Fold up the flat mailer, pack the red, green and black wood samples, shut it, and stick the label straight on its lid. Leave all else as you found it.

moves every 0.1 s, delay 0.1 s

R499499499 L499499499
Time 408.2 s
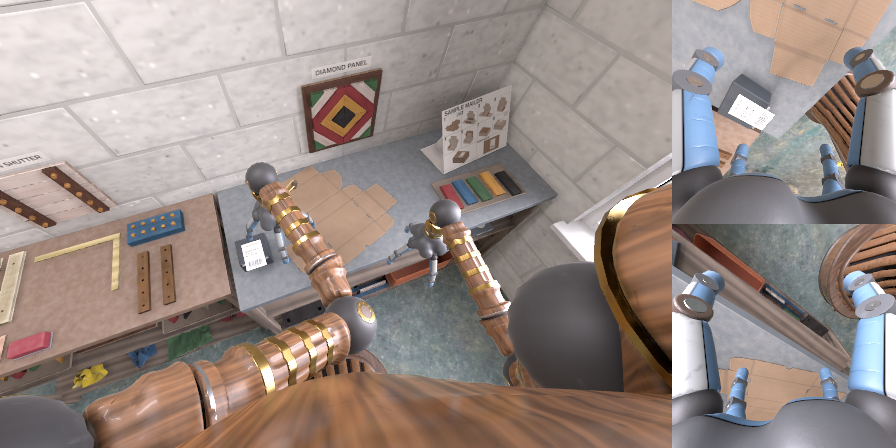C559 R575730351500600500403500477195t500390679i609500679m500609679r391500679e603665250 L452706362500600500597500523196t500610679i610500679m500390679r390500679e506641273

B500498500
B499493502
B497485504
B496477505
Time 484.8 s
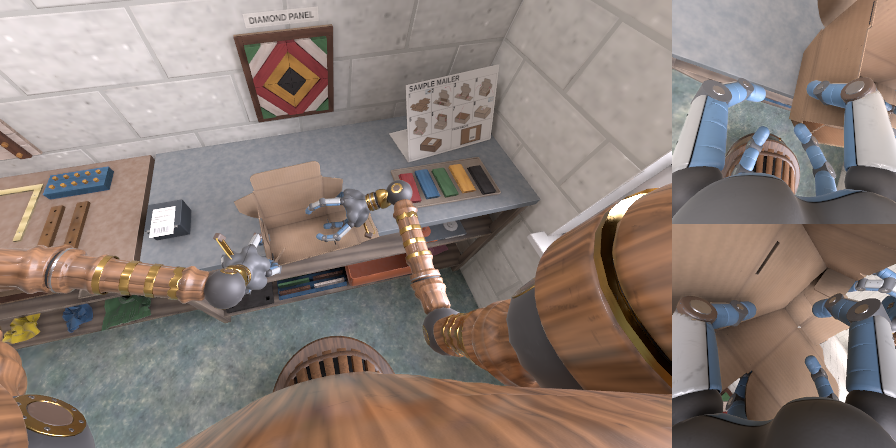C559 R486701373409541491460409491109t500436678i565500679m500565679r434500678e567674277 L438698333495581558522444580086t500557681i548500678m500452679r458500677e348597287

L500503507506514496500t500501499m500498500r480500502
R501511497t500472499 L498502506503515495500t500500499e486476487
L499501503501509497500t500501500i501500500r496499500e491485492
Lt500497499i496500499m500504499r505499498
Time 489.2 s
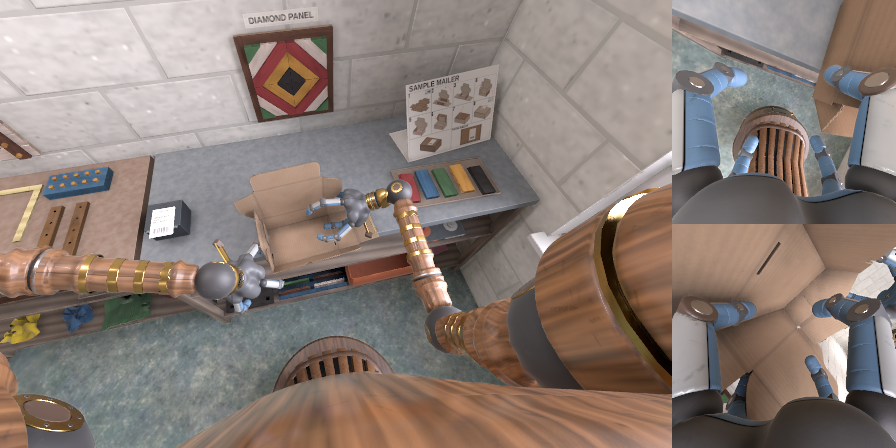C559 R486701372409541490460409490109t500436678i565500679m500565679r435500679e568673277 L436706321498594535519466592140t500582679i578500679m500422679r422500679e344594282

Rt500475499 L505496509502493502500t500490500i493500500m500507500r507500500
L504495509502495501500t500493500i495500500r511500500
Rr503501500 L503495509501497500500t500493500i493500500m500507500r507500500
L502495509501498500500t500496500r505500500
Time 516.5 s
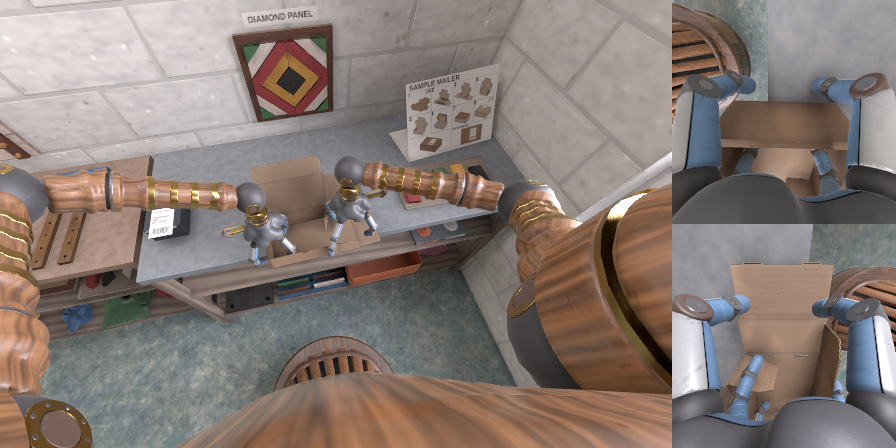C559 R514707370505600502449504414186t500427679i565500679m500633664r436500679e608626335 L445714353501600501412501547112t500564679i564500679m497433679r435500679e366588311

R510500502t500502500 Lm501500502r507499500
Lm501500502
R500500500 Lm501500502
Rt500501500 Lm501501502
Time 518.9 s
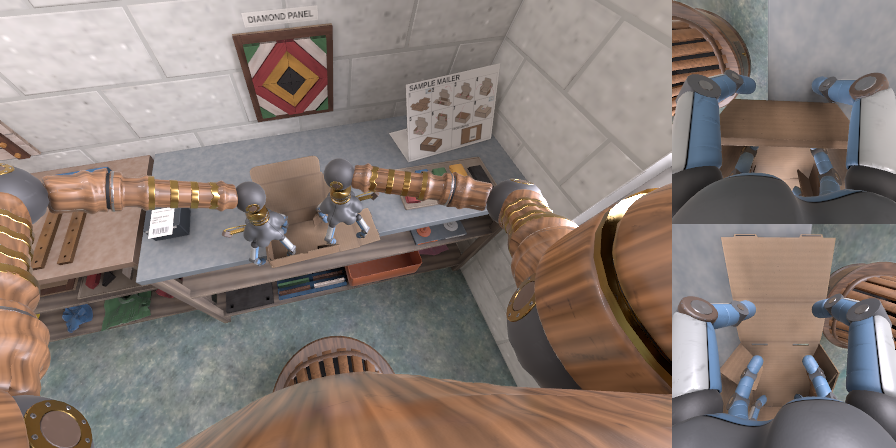C559 R507707368505600502451504413108t500435678i564500679m497563679r434501679e603627336 L445714353501600500411501546111t500564679i564500679m499434679r436500679e366588311

R544499508500501500500m502504500 Lm506504501
R550501504500508500500m502498499r501499499
R551502501500515499500m501496499e534496474 Lm506504501
R541502500500518499500m500496500 Lm506505501
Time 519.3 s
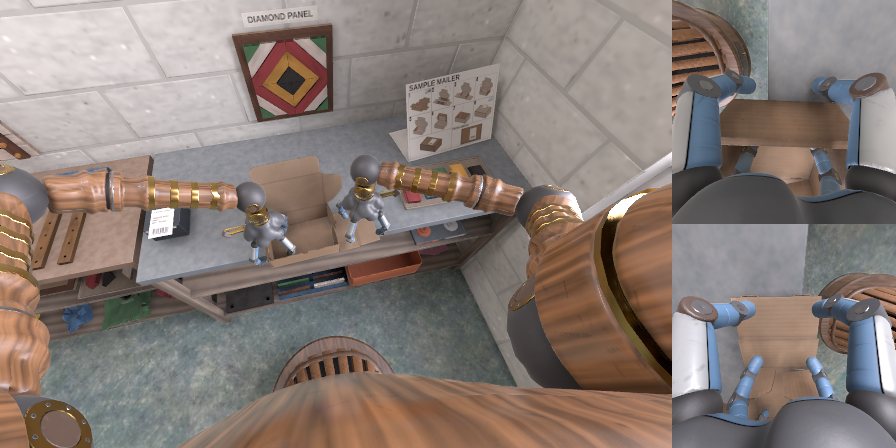C559 R526707371505600502446504416114t500435678i564500679m500569679r434500679e617624328 L445714353501600500411501546111t500564679i564500679m499434679r436500679e365588311

R527501503500518500500 Lr501496501
R512501507499516500500
R502501509499514499500m500499500
R495501508500513499500
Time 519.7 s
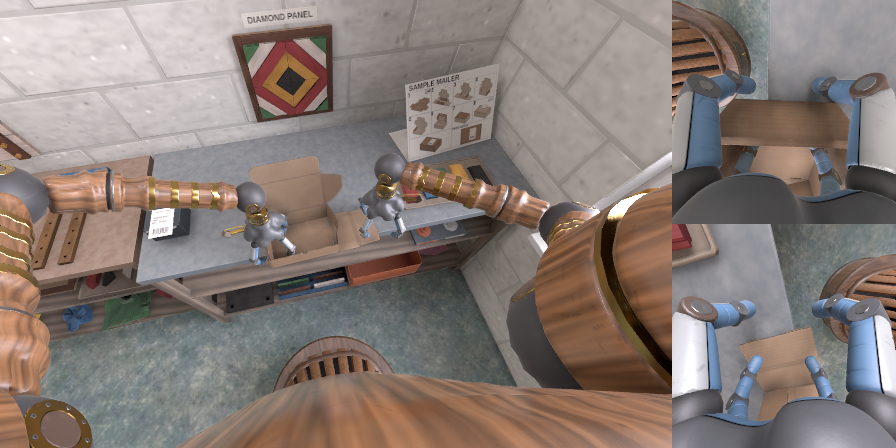C559 R539708373505600500426503433110t500435678i564500679m500565679r435500678e624626320 L444714353501600500411501545110t500564679i564500679m499435679r436501679e365588311

R492500507501513499500 Lm507505500
R488499505500511499500 Lr500496500
R482499502500509500500
R478499498501507500500 Lr500496501
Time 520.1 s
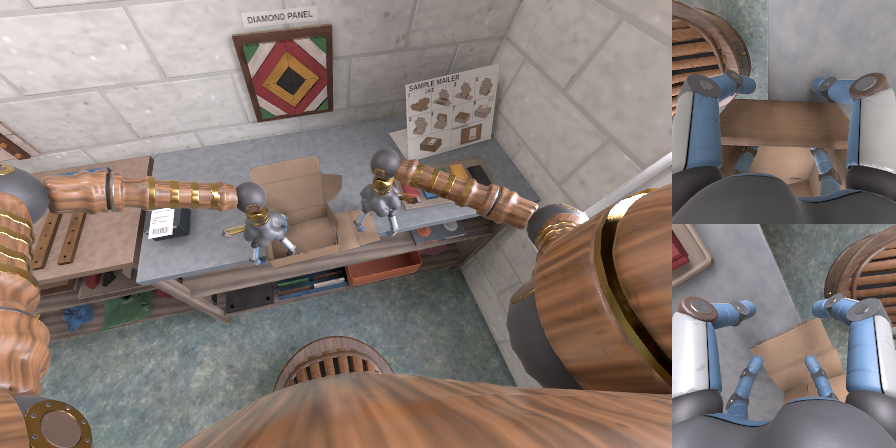C559 R536708376505600498414504448110t500435678i564500679m500565679r435500678e620629322 L445714353501600500411501545110t500564679i564500679m499435679r436500679e365588311

R476499495501505500500
R477500491500503500500 Lr499495501
R479500487500502500500
R483499486 Lm507506501r499495502
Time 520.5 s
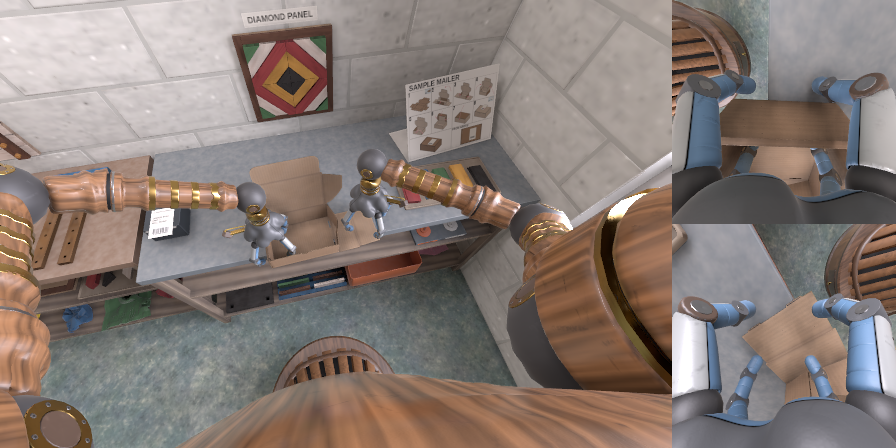C559 R526708374505600498410504456110t500435678i564500679m500565679r435500678e613633324 L445714353501600500411501545111t500564679i564500679m499434678r436500678e366588311

R486500487
R492500492
R499500498
R509499510500498500500
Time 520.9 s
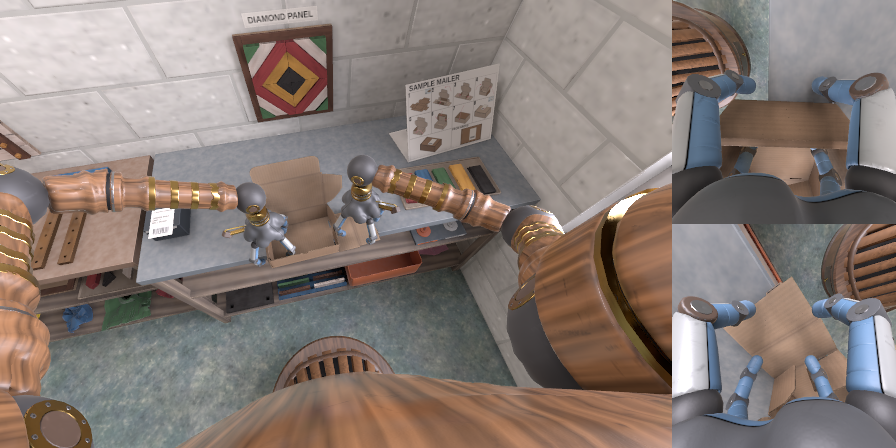C559 R521708370505600498410504457110t500435678i564500679m500565679r435500678e610635324 L445714353501600501411501546109t500564679i564500679m502436678r435500679e366588311

R521499519500495500500
R533500522500492500500 Lm502503502
R536500519500491500500
R523499510 Lm500502502
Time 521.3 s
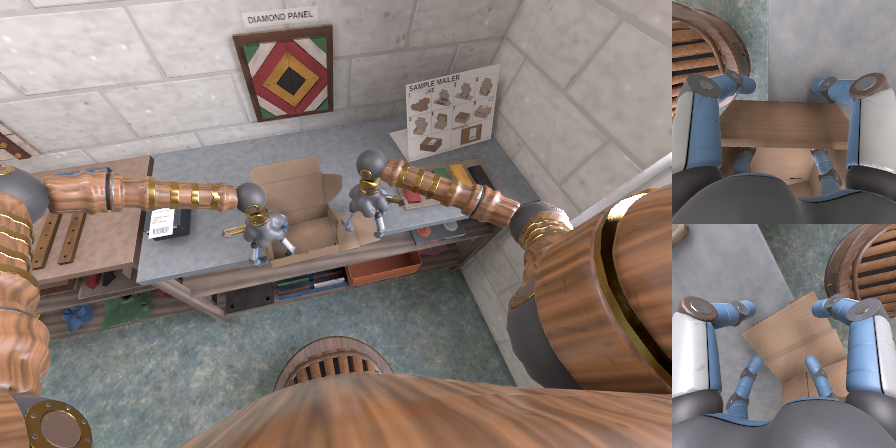C559 R529708376505600499413504450110t500435678i564500679m500565679r435500678e615631324 L445714353501600501411500546108t500564679i564500679m504437678r435500679e366588311

Lm500501502
Lm499500502
Lm498500502
hold
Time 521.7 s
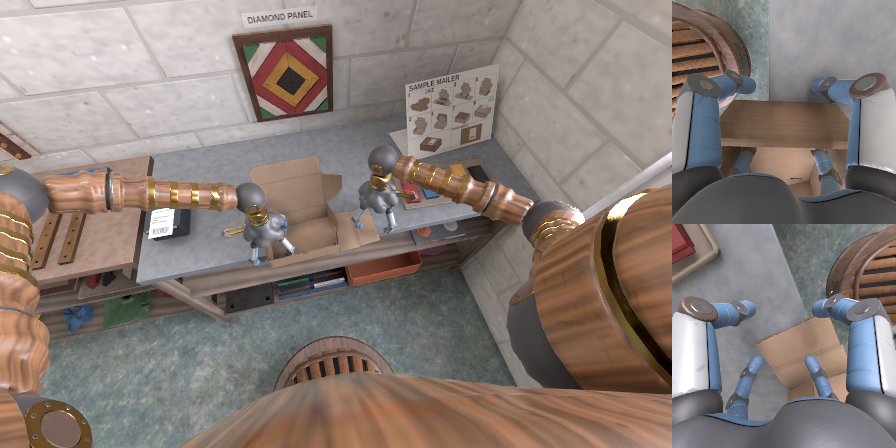C559 R535708379505600499416504447110t500435678i564500679m500565679r435500678e618629323 L444714353501600500411501546108t500564679i564500679m503437679r435500679e365588311

Rt500499500i501500500m500501500r499500500 Lm498499501
R500500494500499500500t500494500i507500500m500506500r494500500 L498511497m497499501
R501500485501498500500t500488500i512500500m500512500r488500500 Lr501496501
R502500475502497500500t500484500i516500500m500516500r484500500 Lm496498502
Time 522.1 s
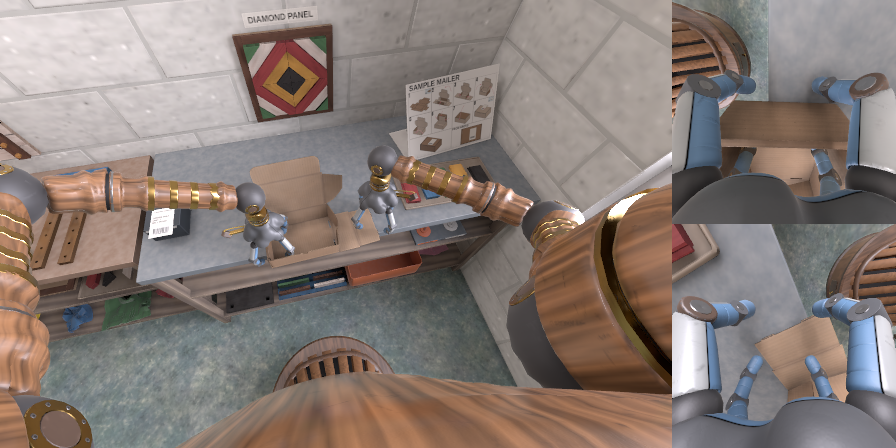C559 R535708378505600499416504446113t500433678i566500679m500566679r434500679e619629323 L444714353501600501411500546108t500564679i564500679m503437679r435500679e365588311

R503501468503496500500t500483500i518500500m500518500r482500500
R504501465503496499500t500483500i518500500m500518500r482500500 Lm495498502
R504501463502496499500t500484500i518500500m500518500r482500500
R503501463502495500500t500486501i518500500m500517500r483500500 Lm495497502
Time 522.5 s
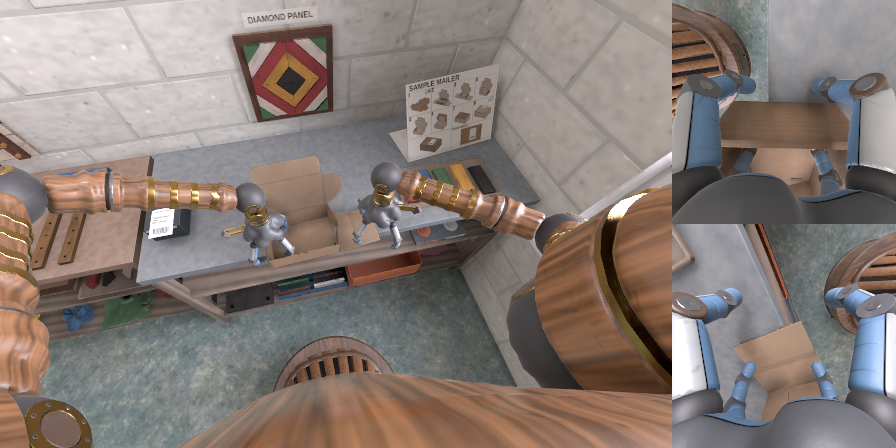C559 R537709366506600504419507442156t500412679i587500679m500588679r412500679e625630315 L444714353501600501412500547108t500564679i564500679m502437679r434500679e365588311

R503501464502495500500t500486500i517500499m500517499r483500499 Lr502497501
R503501464502496500500t500485498i517500496m500517496r483500496 Lm494497502r503497501
R503502463502496500500t500482493i516500493m500517493r483500493 Lm494496502
R504502463502496500500t500482490i517500490m500517490r483500490
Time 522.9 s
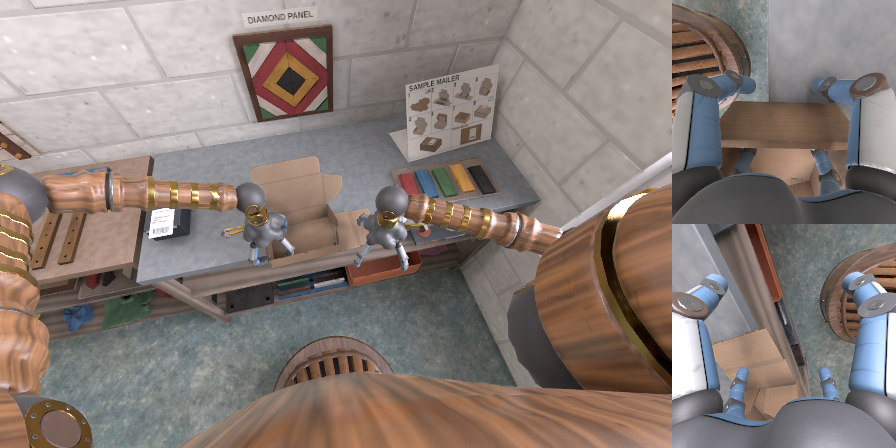C559 R538709350505600508423509437195t500392679i610500678m500610678r390500678e632630307 L444714353501600501412500547108t500564679i564500679m502437679r434500679e365588312

R504502464502496500500t500481486i518500488m500518488r482500488 Lm493496502
R503505467502496500500t500485487i518500489m500518489r482500489
R503510471502497500500t500489491 Lr504497500
R503518477502498501500t500495495 Lm493495501
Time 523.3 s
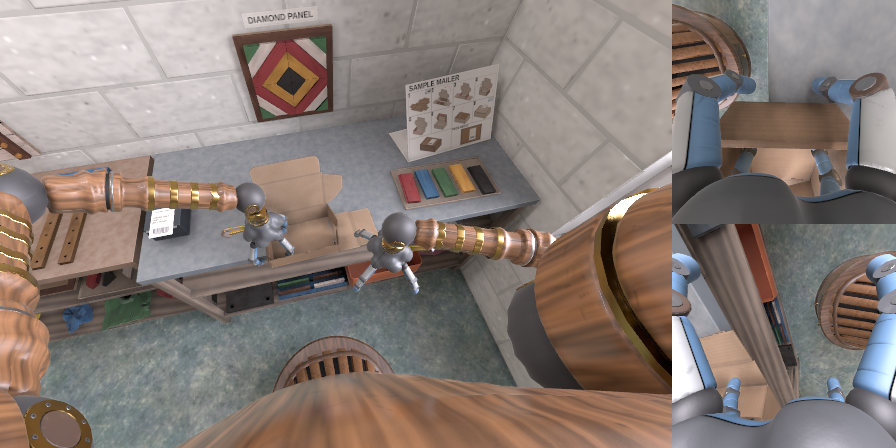C559 R540711335504599513427512432195t500368663i632500665m500632665r368500665e637628300 L444714353501600501412500547109t500564679i564500679m501437679r434500679e365588312

R503526483e503506485
R503531487501500501500 Lm492495502r505497501
R502533489501500502500 Lm492495502
R501529492501500502500 Lm492494502r506497501
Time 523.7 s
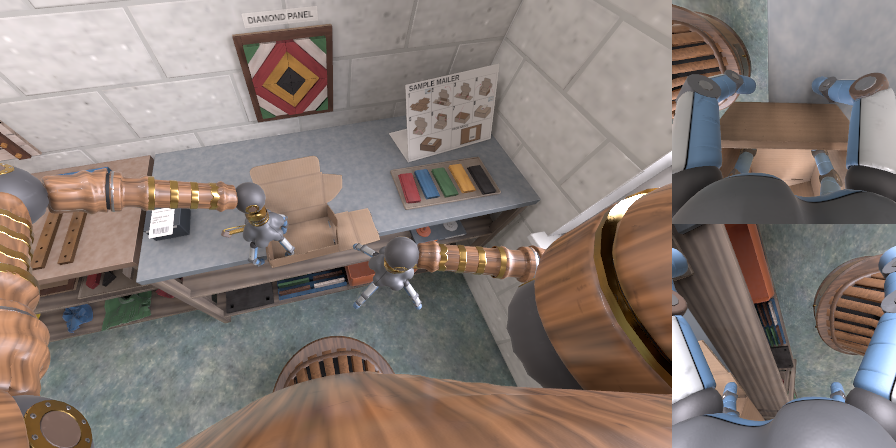C559 R541719327503599516428513431195t500363658i638500662m500638662r362500662e639630294 L444714353501600500412500547109t500564679i564500679m501436678r434500678e365588312

R501524497500500500500r503502502 Lm492494502
R500520503r506504504e491510504 Lr507497501
R500516508r509505506
R499513508r511505507 Lm492493502
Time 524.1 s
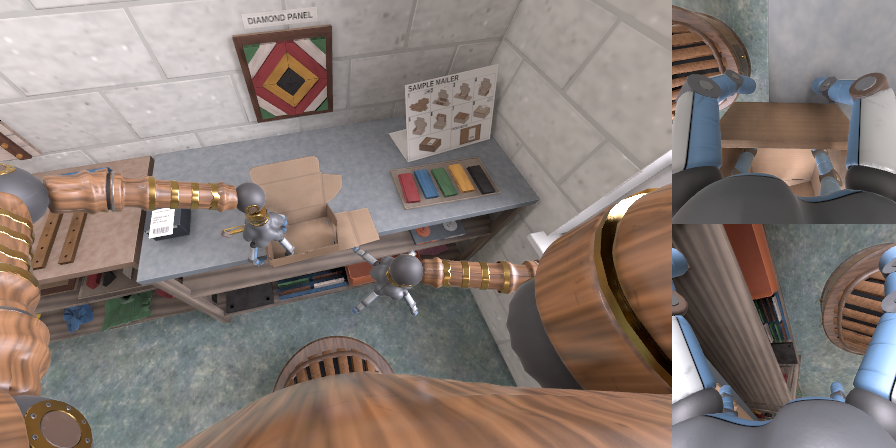C559 R541729326495597523427513433195t500363658i638500662m500638662r355495657e641630289 L444714354500600501412500547109t500564679i564500679m501437679r433500679e365588313

R500511506r512506507 Lr507496501
Rr513507508
R501510504491500491500r514508507 Lm495495502r507495501
Rr514508507
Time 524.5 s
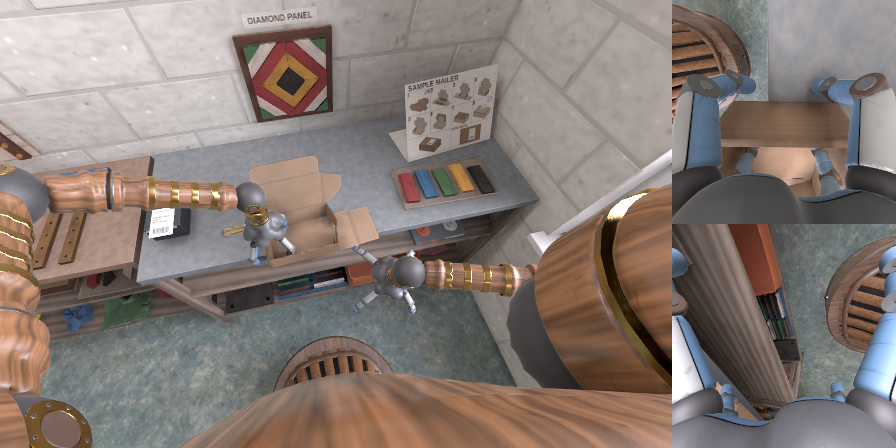C559 R540730327493596525427512433195t500363658i638500662m500638662r357496658e641630287 L444714354500600501412500547111t500564679i564500679m498434679r435501679e365588313

R502511502r514509507 Lm497497501
R503506500r514509506
R504496498490498489500r514510506 Lm498498501
R505494494 Lm499499502r505495500
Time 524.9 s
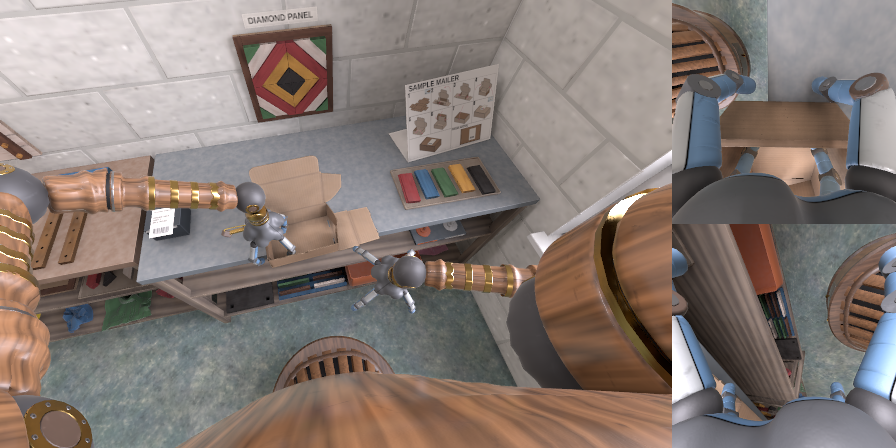C559 R540729328492596526427512433195t500363658i638500662m500638662r360499660e642630287 L444714354501600501412500547113t500564679i564500679m497432679r436501679e365588313

R503494490r497499499 Lm499500502
R503501488r490494496
R502510492r491494496e496505499 Lm499501502
R500514498r495497498e495507499 Lm500502502
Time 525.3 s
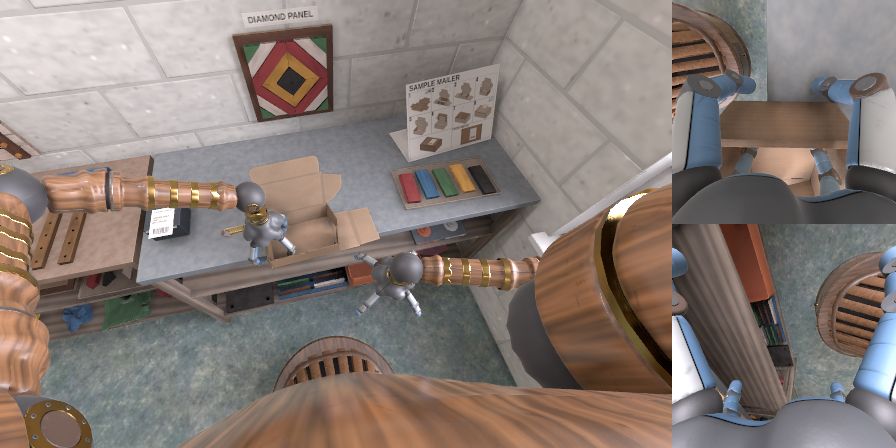C559 R543728323500598519429513431195t500363658i638500662m500638662r367503664e641629290 L444714353501600500412501547113t500564679i564500679m498432679r436500679e365588311

R498512503 Lm501502502r504495501
R497508508 Lm502502502r503496501
R496502512
R497499510 Lm502502501
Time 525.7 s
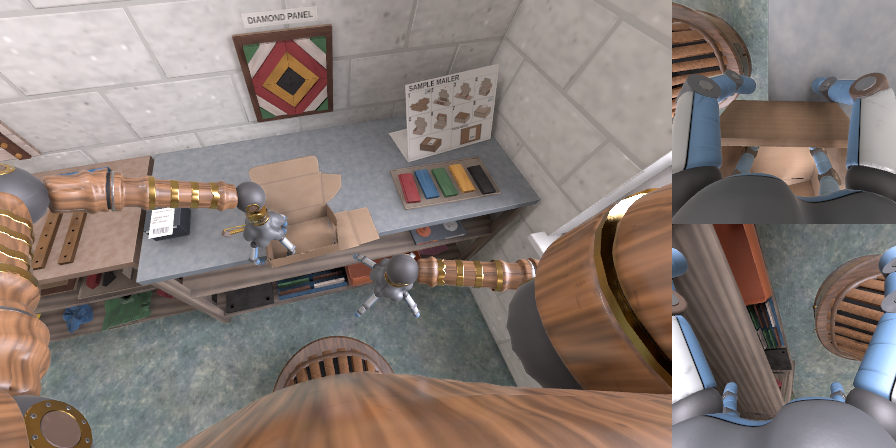C559 R542733324501598517429513431195t500363658i638500662m500638662r361500662e638632291 L444714353501600500411501546112t500564679i564500679m498433679r438499679e365588312

Lm502502501r501497501
Lm503503501r500498501
Lr499498501
Lr499499501
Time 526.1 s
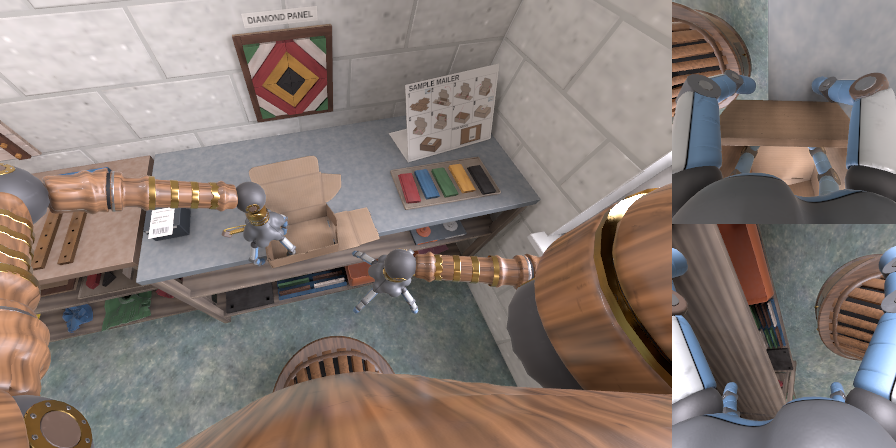C559 R542733327501598517429513431195t500363658i638500662m500638662r362500662e637632293 L444714353501600500411501546111t500564679i564500679m498434679r438498679e365588312

R498499503 Lm504503501r498499501
R496497509500501500500
R495493509 Lm505503501r497500501
R497489505
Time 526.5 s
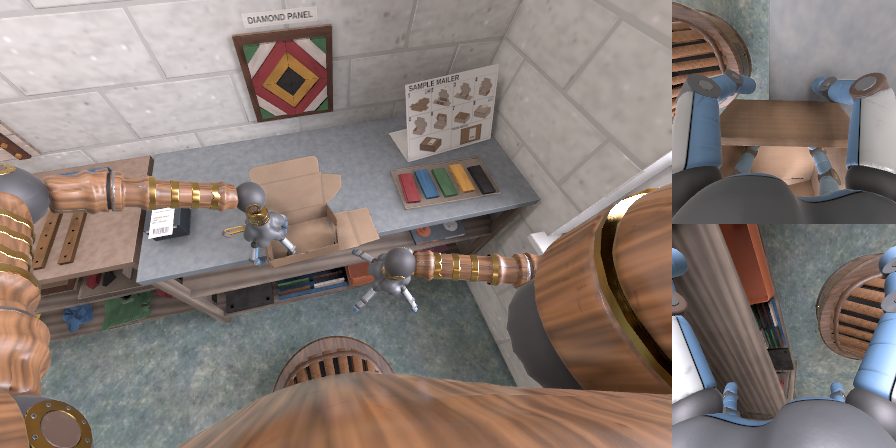C559 R541733329501598517429513431195t500363658i638500662m500638662r362500662e637632294 L444714353501600500411501546111t500564679i564500679m498434679r438498678e365588312

R498486502e502498500 Lm505503501r496500501
R498483500 Lm506503501r495500502
R498483500500499501500
R498484502500497504500r497499497 Lm506503501r494501502
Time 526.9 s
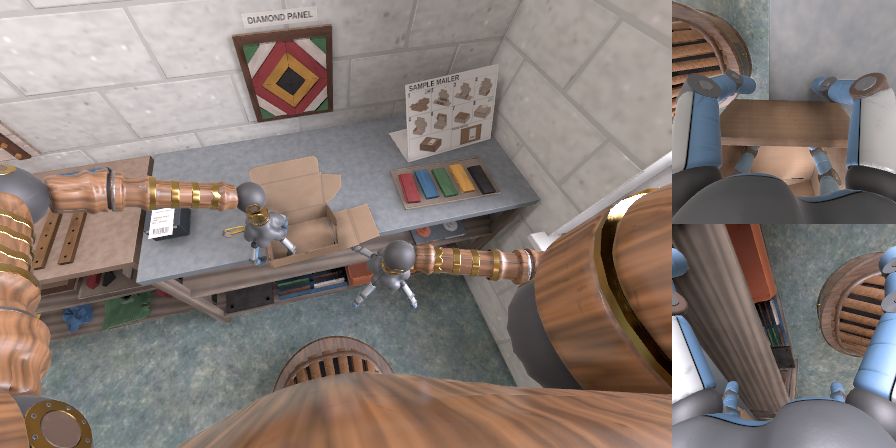C559 R540727330501599517429513431195t500363658i638500662m500638662r364501664e637631295 L444714353501600500411501546110t500564679i564500679m498435679r438499678e365588312

R497484504501495505500 Lm507503501
R495483504501494505500r494498495 Lr493501502
R495487503500496504500r491498494
Rr488498492 Lm508503501r492500502
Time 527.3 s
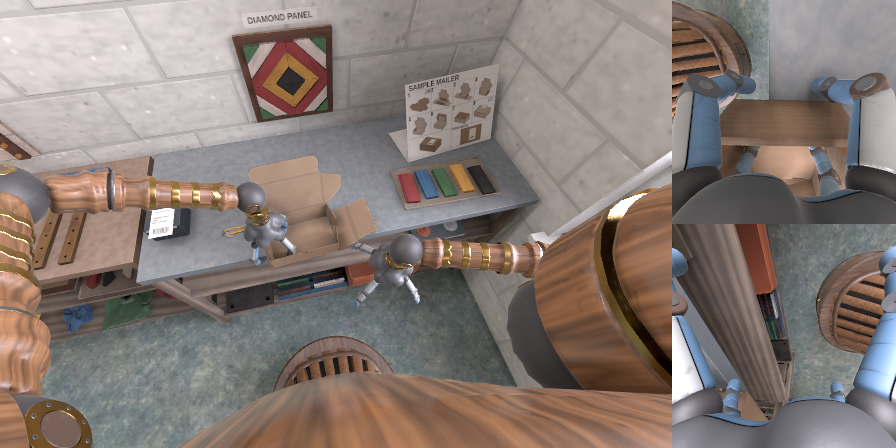C559 R539720331495598516433509426195t500363658i638500662m500638662r369500666e641625296 L444714353501600500411501546110t500564679i564500679m498435678r438500678e365588312

Rr487499491 Lr491500502
Rr487499490 Lm509503502
Rr487499490 Lr490500503
Rr488499490
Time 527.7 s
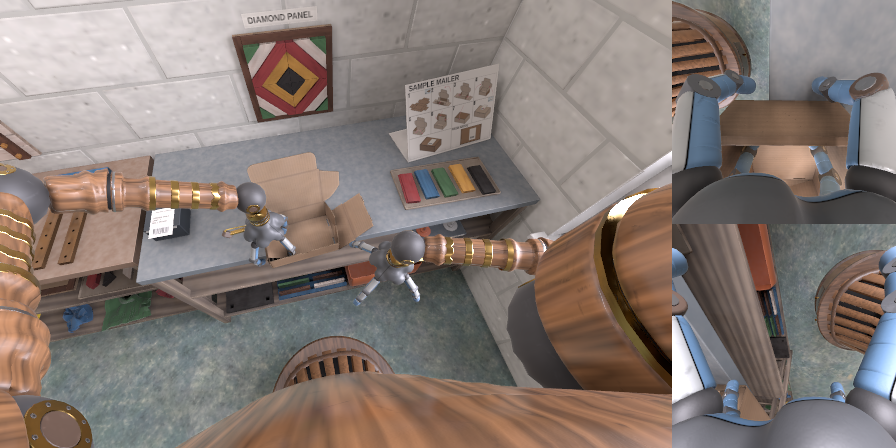C559 R539719331494599516434508425195t500363658i638500662m500638662r365500664e641624297 L444714353501600500411501546109t500564679i564500679m501436678r437500678e365588312

Rr489499491 Lr491499502
Lm504501501
hold
Lm503500501
hold
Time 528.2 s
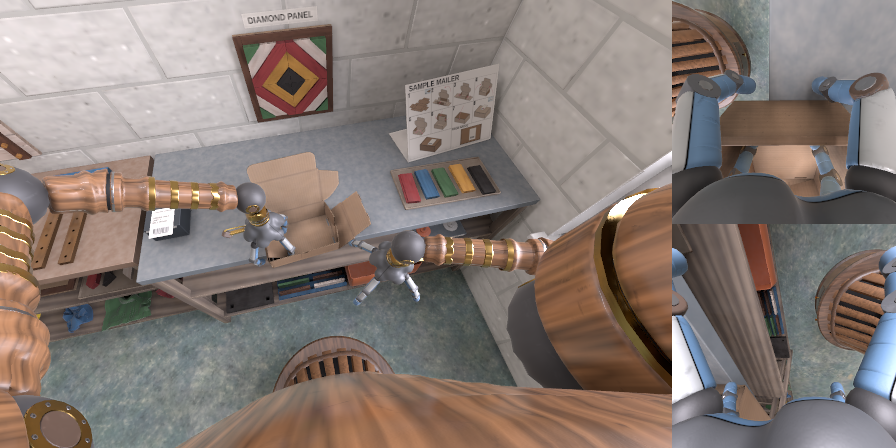C559 R539719332493598516434508425195t500363658i638500662m500638662r362499662e641624297 L444714353501600501411501546108t500564679i564500679m502437679r433501679e365588312

R498499500501500501500 Lm502499501r496498501
R498498500501500502500
R497497502501496505500r490500492e506495495 Lm501499502r497497502
R495496505500492508500
R493494506498491509500 Lr498497502
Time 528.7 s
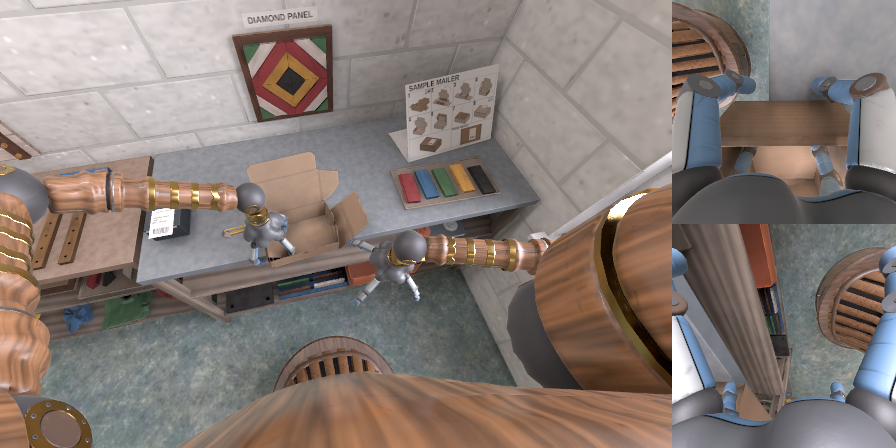C559 R538718332490598516436506423195t500363658i638500662m500638662r362499661e643623296 L444714353501600501411500546109t500564679i564500679m502436678r432501679e365588312

R492493507497491507500 Lm500499502
R493492509498490505500 Lm500498502r499497501
R494491513498489502500t500502502i497500501m500497501r498500497
R494488518498490499500t500505505i494500502m500494502r505500502 Lm499498502r500497501
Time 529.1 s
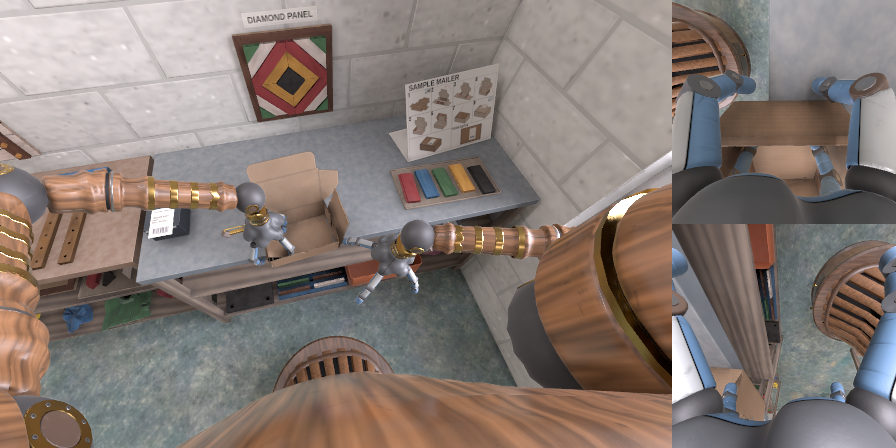C559 R535716335479597510448498415195t500363658i638500662m500638662r361500661e645615302 L444714353501600501411500546109t500564679i564500679m502436679r433501679e365588312

R493485522497492496500t500507507i492500504m500492504r508500504
R492485524498493495500t500509508i494500503r506501503e483486536 Lr501496501
R491487524499493495500t500503502i495500503m500495503r505501503 Lm498498502
R494492515500495497500t500504503i496500503m500496502r502501502 Lm498498502r502496501
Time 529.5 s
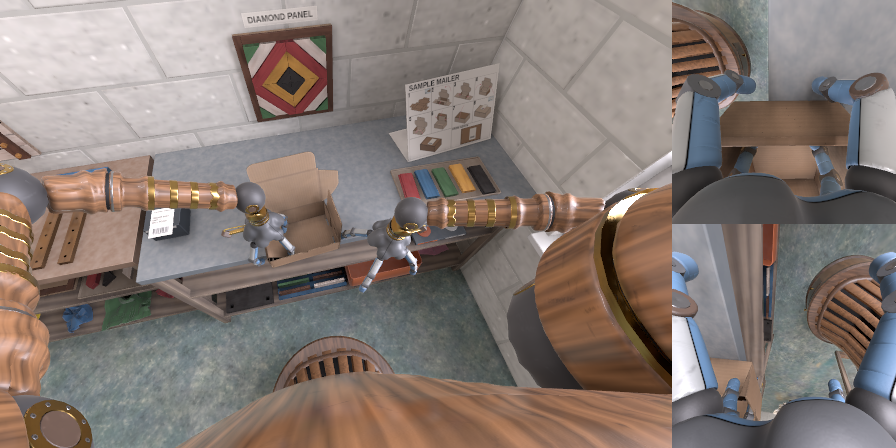C559 R533710344483598504460497409195t500371666i630500666m500631665r372499667e640607317 L444714353501600500411500546109t500564679i564500679m502436679r433501679e365588312

Lm497498502
Rt500501501i497500502m500495503r501501501 Lr503496501
Rt500505502i489500505m500488506r509501504
R499500499t500501500i499500500m500499501r498501499 Lm496497501r504496501
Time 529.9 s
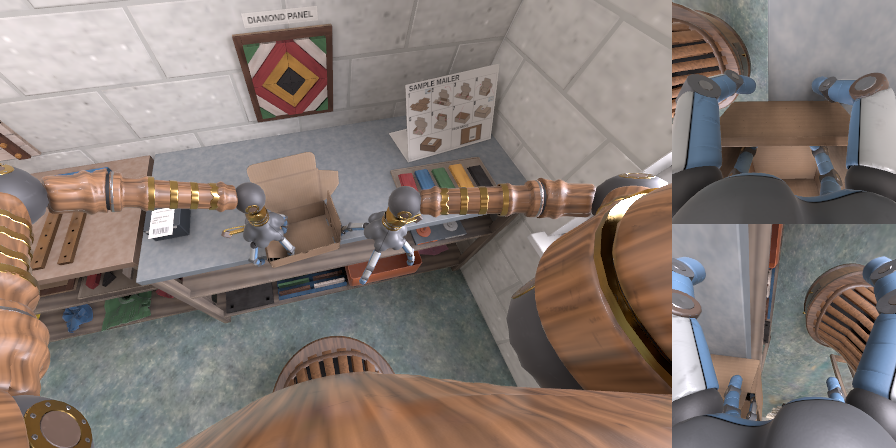C559 R532708348485599503463497407195t500374668i626500668m500626668r376499670e638605322 L444714353501600501411500546110t500564679i564500679m502436679r433500679e365588311

Rt500499500i503500499r494501497
R499500500t500499500i503500499m500503499r495501498 Lm496497502r505496501
R496496508500498498500t500503503i498500503m500497503r500501502
R493491517500496495500t500503502i496500502m500497502r502501501 Lm495498502r506496501
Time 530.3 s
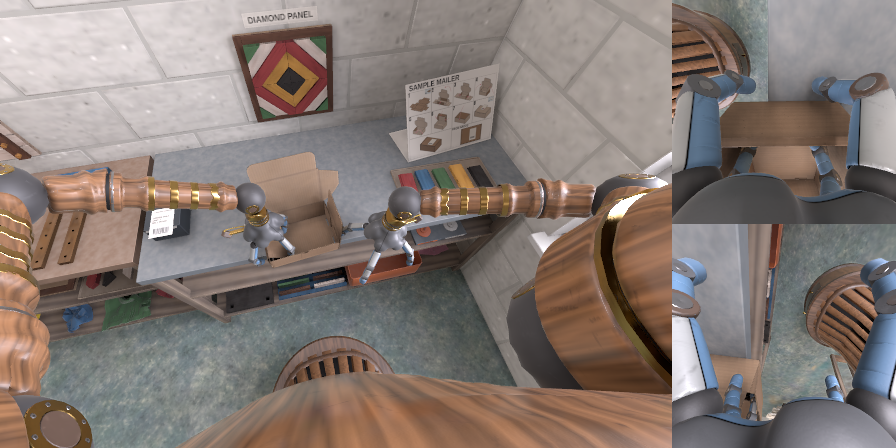C559 R532709348485599503463497407195t500375669i625500669m500624669r378499671e638605322 L444714353501600501412500547110t500564679i564500679m502435678r433500679e365588312

R490488520499496495500t500512505i482500507m500482507r516501506
R489488519498497496500t500519507i471500509m500471509r527501508 Lr507496500
R489490518497498497500t500525508i463500510m500462510r535500509 Lm494498502r508496500
R490492516498499498500t500532509i455500508m500455508r544500507
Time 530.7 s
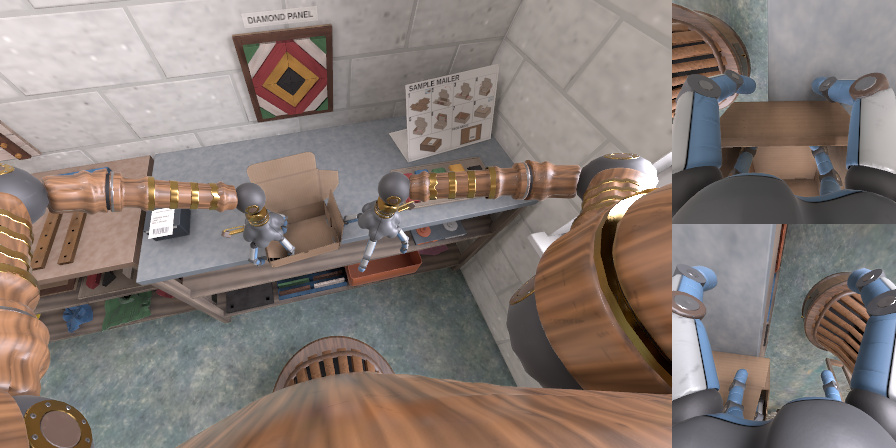C559 R529704356491600501468498405195t500388675i607500677m500607677r395500678e631601332 L444714353501600501412500547110t500564679i564500679m502435678r433500679e365588311

R489493515499499498500t500527507i464500505m500464505r535500504 Lr509496500
R489493515499500497500t500521503i473500501m500474501r526500500 Lm493498502
R488494515500500496500t500513497i487500496m500488496r511500496 Lr509496500
R488494516502500496500t500501494i514500494m500514494r483500493
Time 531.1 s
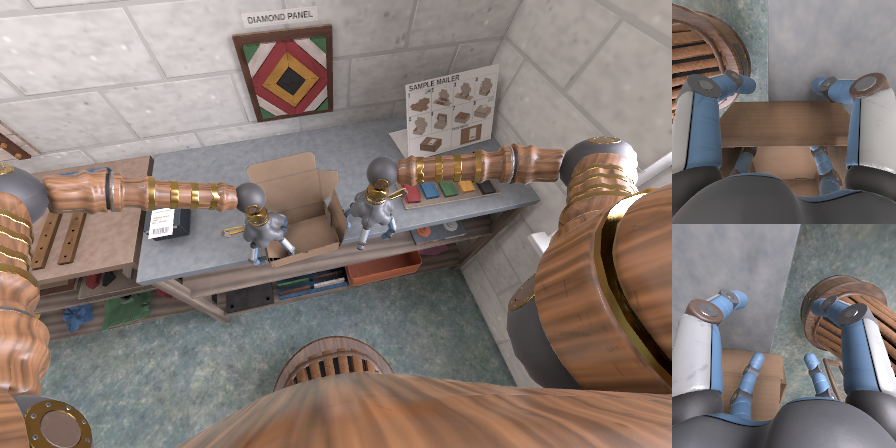C559 R525701363495600498469496405118t500423685i561500685m500561685r440500684e624598339 L444714353501600500412500547110t500564679i564500679m501436679r434499679e365588311

R488492516502500496500t500492495i524500495m500524495r469500493
R489491515502500496500t500502498i510500498m500510498r480500495 Lm493497502r507498501
R489492512502501497500t500500499i505500499m500505499r485500496
R490492510502502498500t500498500i504500500m500504500r490500498 Lm493496502r506499501
